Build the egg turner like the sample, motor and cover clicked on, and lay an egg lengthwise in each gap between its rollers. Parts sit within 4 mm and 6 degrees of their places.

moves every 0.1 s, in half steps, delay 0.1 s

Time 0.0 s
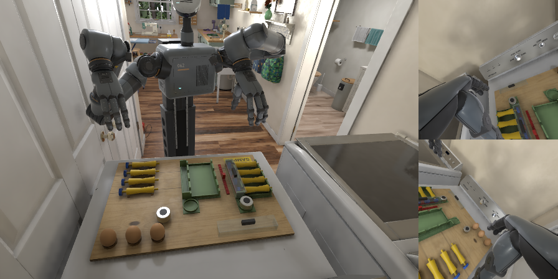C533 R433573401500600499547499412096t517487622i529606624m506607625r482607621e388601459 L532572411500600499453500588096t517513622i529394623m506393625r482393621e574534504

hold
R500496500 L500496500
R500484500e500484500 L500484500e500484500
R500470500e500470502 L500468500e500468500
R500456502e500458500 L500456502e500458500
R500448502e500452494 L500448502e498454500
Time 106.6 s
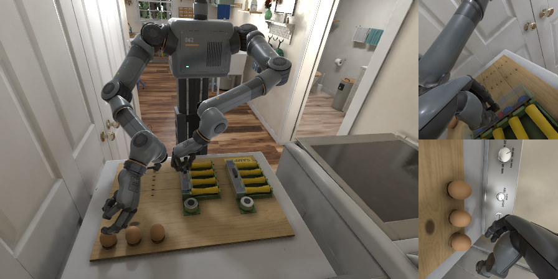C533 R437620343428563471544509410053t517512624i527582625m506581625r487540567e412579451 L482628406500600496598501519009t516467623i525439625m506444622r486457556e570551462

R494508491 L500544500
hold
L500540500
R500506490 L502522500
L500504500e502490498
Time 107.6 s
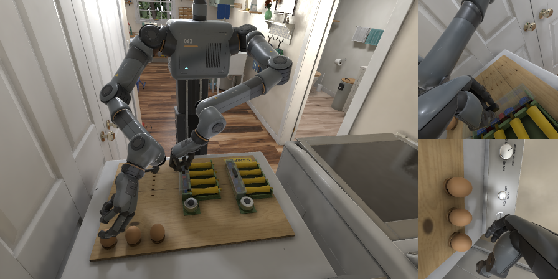C533 R436621341428563472543510410053t517512624i527582625m506581625r487540567e411579451 L481627405501600498598499518009t515466623i525439626m506443622r486457556e570548461

R502502500
hold
hold
R498500500 L498500502501494504500
L497502505501490506500
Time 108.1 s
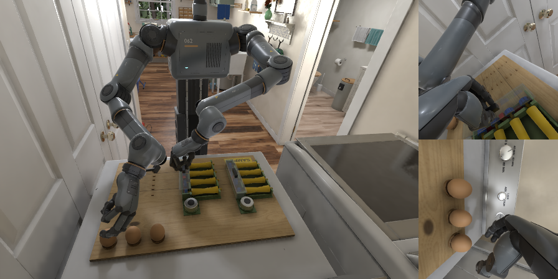C533 R437621341428563472543510410053t517512624i527582625m506581625r487540567e411579451 L481626405501600498598499518009t515466623i525439626m506443622r486457556e570548461

L500506502
L500510500
L500514500
R498500500 L500516500
L500510500
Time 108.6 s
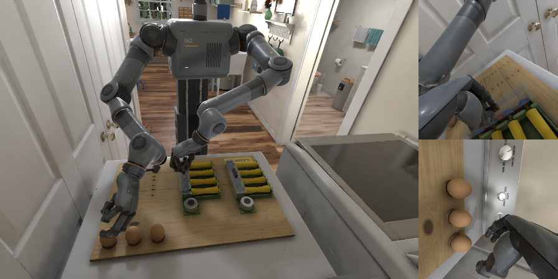C533 R437621341428563472544510411053t517512624i527582625m506581625r487540567e411579451 L481628406499600498597501522009t515466623i525439626m506443622r486457556e571550462

hold
L500500502498498500500t507470487i498521492m500510495
hold
L500500500500500500500
hold
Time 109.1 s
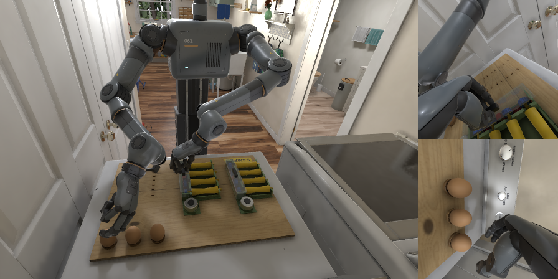C533 R436621341428563472544510410053t517512624i527582625m506581625r487540567e411579451 L481630406499600498597502523009t515466623i525439626m506443622r486457556e571551462

hold
L504506501500502502500
L506514501500504502500
L506518499
L502514500
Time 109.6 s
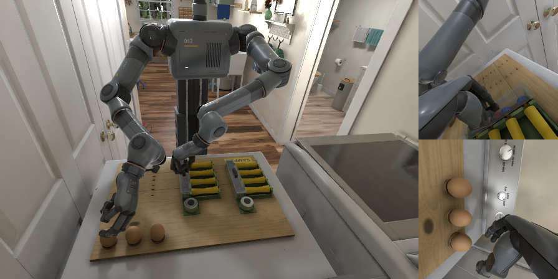C533 R436621341428563472544510410053t517512624i527582625m506581625r487540567e411579451 L481631406498600498598502522009t515466623i525438626m506443622r486457556e570552463

hold
L498502502
hold
hold
hold
hold
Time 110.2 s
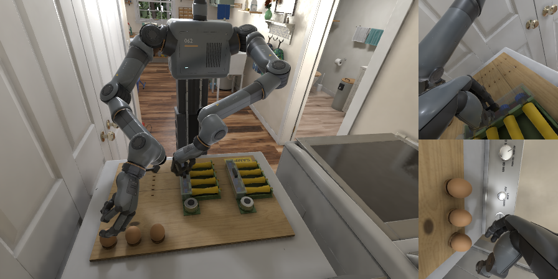C533 R436621341428563472544510410053t517512624i527582625m506581625r487540567e411579451 L482633406498600498598502521009t515466623i525439626m506443622r486457556e570553463

hold
Lt508470487i498522491
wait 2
L498508502
L498518502
L498524502
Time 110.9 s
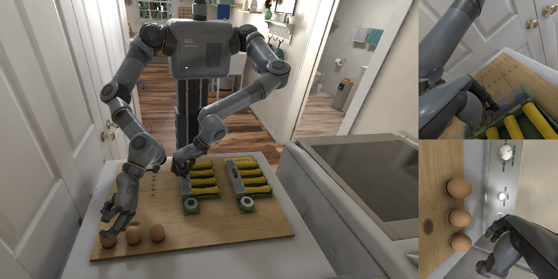C533 R436621341428563472544510410053t517512624i527582625m506581625r487540567e411579451 L482634406498600498598502521009t516466623i525439626m506443622r486457556e570553463

L498532502
L500536502t505470487i498521492m500509496
L500538502
hold
L500536502
L500524502
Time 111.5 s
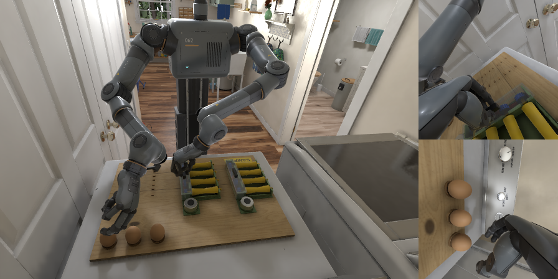C533 R437621342428563471544509410053t517512624i527582625m506581625r487540567e411579451 L481634406498600497598502522009t516466623i525439626m506443622r486457556e569554463

L500510502
L500498502
L500490502
hold
L498490502
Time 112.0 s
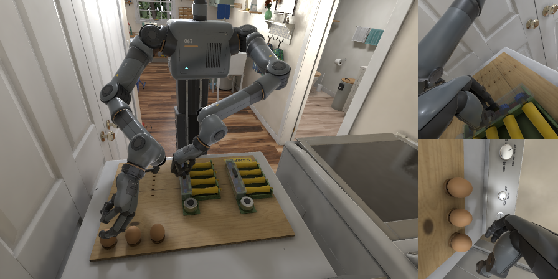C533 R436622341428563472543510410053t517512624i527582625m506581625r487540567e411579451 L481634406498600498598502521009t516466623i525438626m506443622r486457556e570554463

Le497490496
R502500502 L500496500
hold
hold
hold
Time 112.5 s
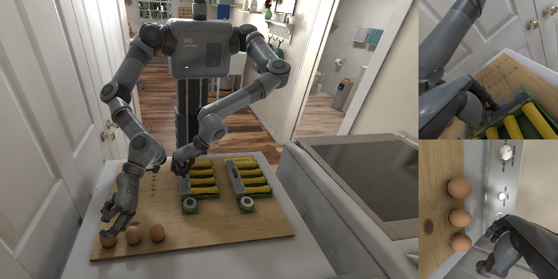C533 R436621341428563472543510410053t517512624i527582625m506581625r487540567e411579451 L481633406498600498598503521009t515466623i525439626m506442622r486457556e570553463

R498498502
Rt500498501i500503501m500495498
R498500500t500490501i501511501m500482489
Rt500481500i502519500m500469472
Rt500479498i502519498m500469459
Rt500484497m500483465
